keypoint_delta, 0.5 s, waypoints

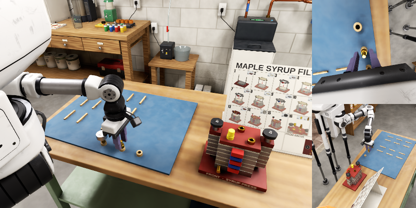R -141 520 518, -1 100 1, -37 0 -93, 30. Base. Camera 567, -2 57 82, 100 3 0

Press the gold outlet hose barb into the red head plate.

R500495500489500472511500528 B500500500
